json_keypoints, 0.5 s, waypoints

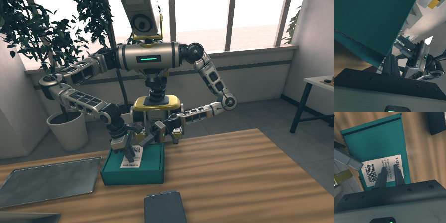R 430 -69 101, 0 21 -98, 100 1 0, 20. L 348 -38 94, 68 -72 -14, 28 8 96, 0. Base. Camera 943 115 584, -88 -5 -48, -2 100 -6
{"right": {"points": [430.6, -93.8, 218.8, 410.2, -68.9, 101.4, 450.2, -68.4, 101.4]}, "left": {"points": [265.9, 48.6, 110.1, 350.6, -36.7, 103.4, 345.1, -38.3, 84.2]}, "base": [0.0, 0.0, 0.000]}

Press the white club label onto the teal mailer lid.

{"right": {"points": [430.9, -94.1, 203.6, 410.4, -69.0, 86.3, 450.3, -68.5, 86.2]}, "left": {"points": [264.4, 48.8, 112.8, 351.1, -35.4, 110.5, 343.2, -37.8, 82.7]}, "base": [0.1, 0.0, 0.000]}
